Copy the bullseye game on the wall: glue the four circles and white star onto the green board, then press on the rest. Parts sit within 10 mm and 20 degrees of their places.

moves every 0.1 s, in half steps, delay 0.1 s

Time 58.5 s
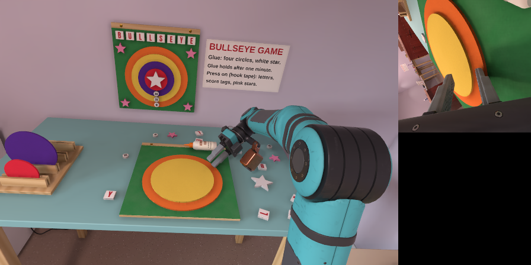C531 R523639426433557453547582533036

R504482501500498498500
R502464507503494495532
R495448519510480484500
R482442533519462472500
R463448549529440456500
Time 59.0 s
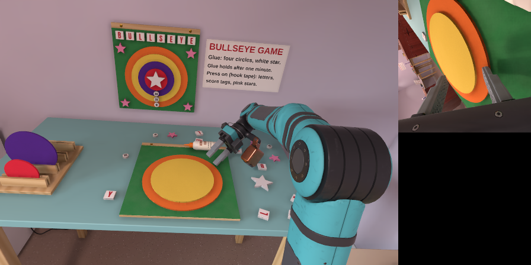C531 R523635427436560452548580536067

R449460560538424443500
R436474567544414437500
R431484572547410435500
R432492576547410435500
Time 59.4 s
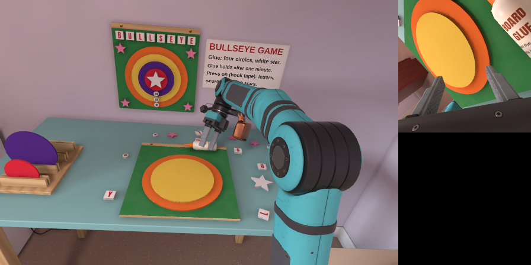C531 R516628436476582448547556568068

R436498577546410437500
R448510572543418442500
R463520561537428449500
R484532541525450465500
